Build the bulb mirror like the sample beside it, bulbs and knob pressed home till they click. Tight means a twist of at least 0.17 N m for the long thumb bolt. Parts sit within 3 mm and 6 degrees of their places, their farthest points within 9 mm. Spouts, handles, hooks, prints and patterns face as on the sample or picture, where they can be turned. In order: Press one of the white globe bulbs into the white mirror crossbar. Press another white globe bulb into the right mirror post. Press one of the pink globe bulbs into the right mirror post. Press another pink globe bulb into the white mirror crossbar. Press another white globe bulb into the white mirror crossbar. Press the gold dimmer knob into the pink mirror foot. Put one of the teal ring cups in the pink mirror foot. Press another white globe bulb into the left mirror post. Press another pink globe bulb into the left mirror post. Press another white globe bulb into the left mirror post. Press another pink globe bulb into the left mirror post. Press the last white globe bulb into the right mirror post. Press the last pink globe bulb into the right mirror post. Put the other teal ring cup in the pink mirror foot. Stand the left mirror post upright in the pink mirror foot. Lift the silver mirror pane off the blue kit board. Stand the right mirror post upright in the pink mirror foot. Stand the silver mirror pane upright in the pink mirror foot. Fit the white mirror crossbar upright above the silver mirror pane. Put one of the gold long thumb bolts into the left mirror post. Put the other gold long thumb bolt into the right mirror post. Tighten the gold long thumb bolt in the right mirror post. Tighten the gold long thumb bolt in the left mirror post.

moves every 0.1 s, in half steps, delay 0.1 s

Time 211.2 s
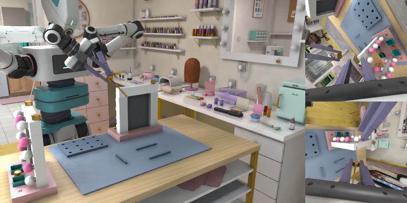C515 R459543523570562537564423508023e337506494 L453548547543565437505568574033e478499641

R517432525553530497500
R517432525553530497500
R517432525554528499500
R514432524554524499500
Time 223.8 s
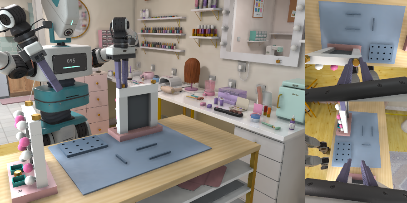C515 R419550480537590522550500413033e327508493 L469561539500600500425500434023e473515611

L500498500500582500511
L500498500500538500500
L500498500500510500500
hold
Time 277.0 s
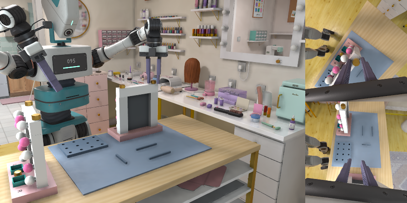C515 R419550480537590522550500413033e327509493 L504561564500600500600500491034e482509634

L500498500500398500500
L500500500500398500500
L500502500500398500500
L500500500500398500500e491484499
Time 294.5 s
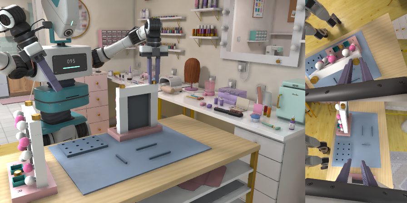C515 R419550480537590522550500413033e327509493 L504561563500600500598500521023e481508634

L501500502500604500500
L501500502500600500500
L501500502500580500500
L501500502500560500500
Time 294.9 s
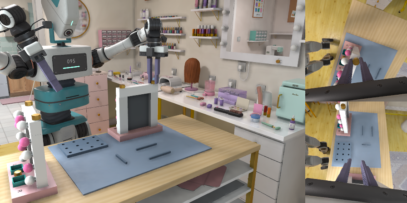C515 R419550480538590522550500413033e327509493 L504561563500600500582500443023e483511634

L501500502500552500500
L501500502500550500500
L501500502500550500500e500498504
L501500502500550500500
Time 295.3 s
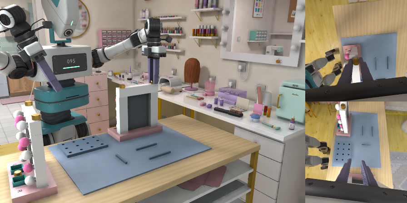C515 R419550480538590522550500413033e327509493 L504561564500600500554500416023e483511634

L501500502500550500500
L501500502500550500500
L501500502500552500500
L501500502500552500500
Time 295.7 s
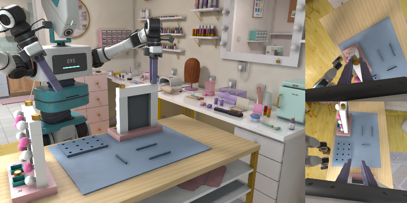C515 R419550480537590522550500413033e327509493 L504561564500600500522500402023e484512634

L503500501500550500500
L503500501500550500500
L503500501500550500500
L503500501500550500500
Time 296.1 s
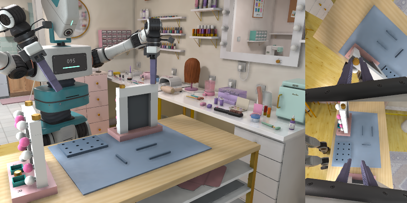C515 R419550480538590522550500413033e327509493 L504561564500600500478500403023e484513633

L503500501500550500500
L502500499500550500500
L502500499500550500500
L502500499500550500500
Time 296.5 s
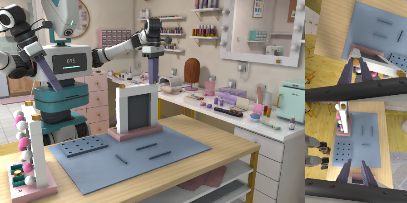C515 R419550480538590522550500413033e327509493 L504561564500600500446500416023e484514633

L502500499500550500500
L500500500500550500500
L500500500500550500500e499496503
L500500500500548500500
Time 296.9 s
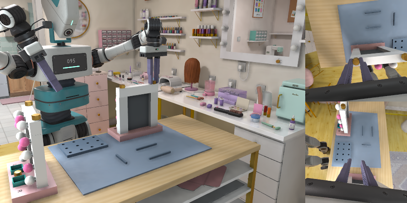C515 R419550480537590522550500413033e327509493 L504561564500600500418500442023e485515633

L500500500500530500500
hold
hold
L500500500500500500511
hold
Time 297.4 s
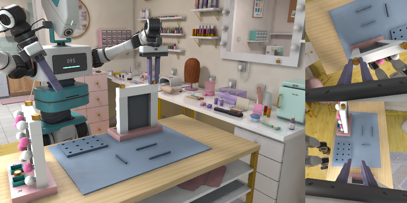C515 R419550480537590522550500413033e327509493 L504561564500600500409500458023e485515633

hold
hold
L500500500500492500500
L500500500500456500500
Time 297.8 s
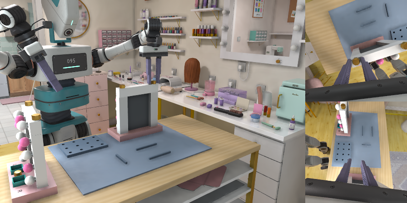C515 R419550480537590522550500413033e327509493 L504561564500600501410500457034e485515633

L500500500498418501500
L500500500498402501500
L500500500500398500500
L499500498500398500500
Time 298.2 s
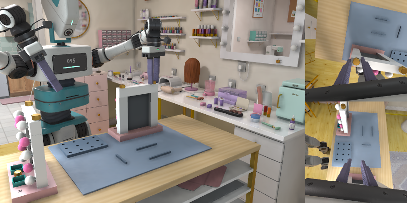C515 R419550480537590522550500413033e327509493 L504561564500600500460500408034e484514634

L499500498500398500500e494488502
L500498500500398500500
L500498500500398500500
L500500500500398500500
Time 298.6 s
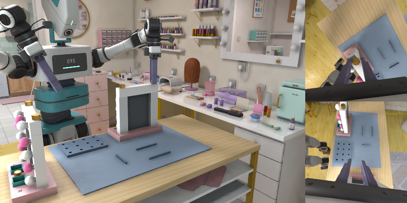C515 R419550480537590522550500413033e327509493 L504561564500600500536500407034e483512634

L502500499500398500500
L500500500498400501500
L501500502498406501500e496486506
L501500502500442500500
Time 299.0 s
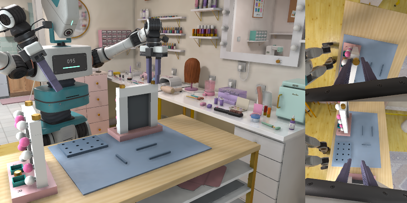C515 R419550480537590522550500413033e327509493 L504561564500600500587500450034e483511634

L500500500500480500500
hold
L500500500500500500466
hold
hold
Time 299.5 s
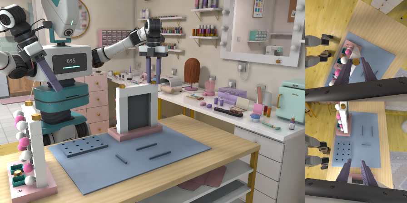C515 R419550480537590522550500413033e327509493 L504561564500600500594500466034e482509634

hold
hold
hold
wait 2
L500500500500522500500
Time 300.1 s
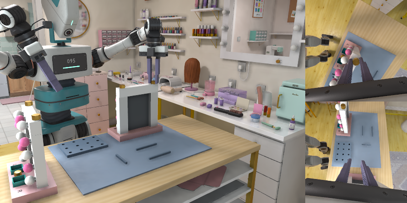C515 R419550480537590522550500413033e327509493 L504561564500600500594500466023e482509634

L500500500500544500500
L500500500500550500500
L500500500500550500500
L500500500500550500500
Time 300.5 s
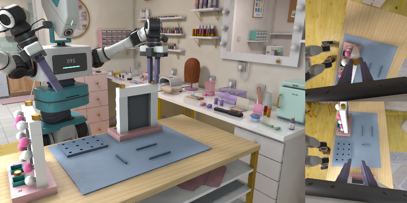C515 R419550480537590522550500413033e327509493 L504561564500600500579500439023e483510634

L500500500500550500500
L500500500500552500500
L500500500500552500500
L500500500500552500500
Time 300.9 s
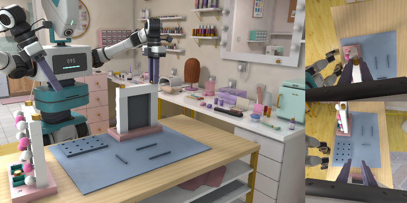C515 R419550480537590522550500413033e327509493 L504561564500600500550500413023e484512634

L500500500500552500500
L500500500500552500500
L500500500500550500500
L500500500500494500500
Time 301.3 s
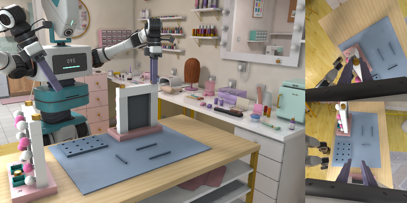C515 R419550480537590522550500413033e327509493 L504561564500600500515500401023e484513634

hold
hold
hold
hold
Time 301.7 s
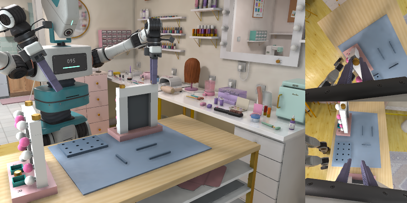C515 R419550480537590522550500413033e327509493 L504561564500600500520500402023e484513634

L500500500500506500500
L500500500500514500500
L500500500500514500500
hold
hold
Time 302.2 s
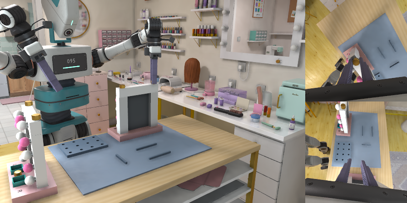C515 R419550480537590522550500413033e327509493 L504561564500600500515500401023e484513633

L498500501499504498511
hold
L498500501500504500500
hold
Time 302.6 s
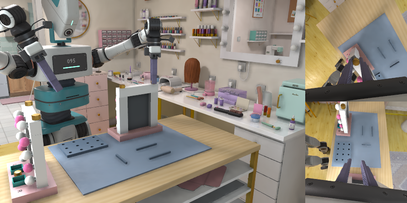C515 R419550480537590522550500413033e327509493 L504561564500600500515500401023e484513634

hold
hold
L503480501
L503458507
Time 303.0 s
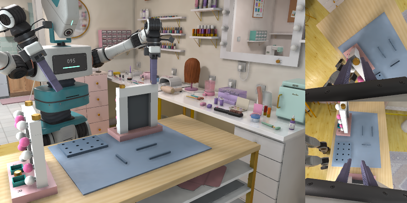C515 R419550480537590522550500413033e327509493 L504561564500600500513500401034e484512633

L510450530
L522456554e496472538
L531468569e499474555
L531476576e503484559
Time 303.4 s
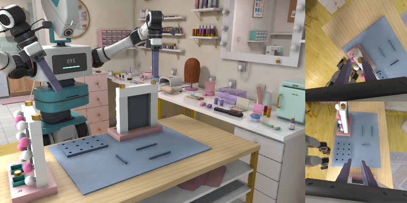C515 R419550480538590522550500413033e327509493 L507551570500600500513500401034e483508637

L528482568e501486556
L524486557e497486545
L517490547
L515492535
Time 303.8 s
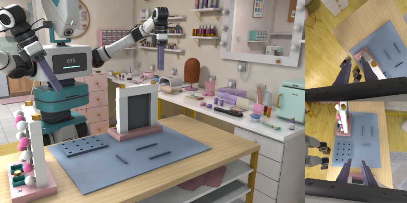C515 R419550480538590522550500413033e327509493 L513547585500600499513499401034e483505650

L508496520
hold
hold
hold
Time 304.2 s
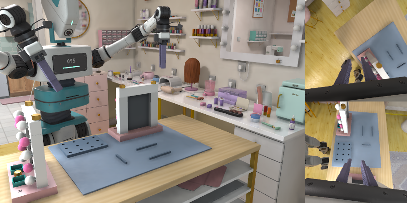C515 R419550480537590522550500413033e327509493 L515546590500600500513500401034e484505653

hold
hold
hold
hold
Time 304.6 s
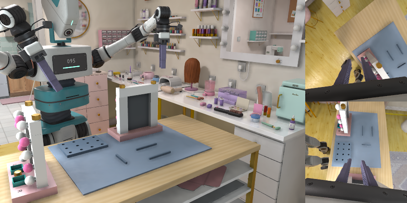C515 R419550480537590522550500413033e327509493 L515546590500600500513500401034e484505653

hold
hold
hold
hold
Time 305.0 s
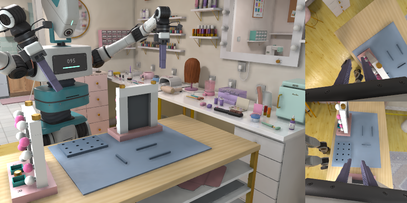C515 R419550480537590522550500413033e327509493 L515546590500600500513500401034e484505653

done
